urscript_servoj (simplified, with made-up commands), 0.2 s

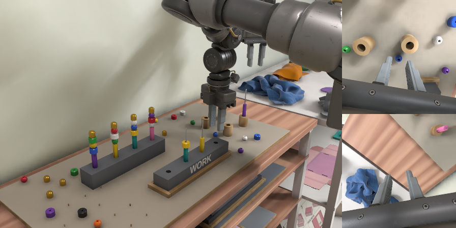R joints 124 27 -130 107 -60 23 -159, 519 -239 188, 0 0 -100, 58 81 0, 30. L joints 102 2 -119 97 -60 9 78, 487 40 53, -1 0 -100, -96 28 1, 29. Torso joints 699. Base. Camera -70 906 521, 60 -70 -39, -76 -65 0
right: servoj([2.1678, 0.4661, -2.2640, 1.8649, -1.0386, 0.3990, -2.7728])
right: rq_move(186)
left: servoj([1.7780, 0.0311, -2.0776, 1.6923, -1.0545, 0.1537, 1.3667])
left: rq_move(188)
set_torso([0.699])
set_base([0.000, 0.000, 0.0000])

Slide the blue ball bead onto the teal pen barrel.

left: servoj([1.7593, 0.0334, -2.0886, 1.6920, -1.0454, 0.1221, 1.3631])
set_base([0.000, 0.000, -0.0002])
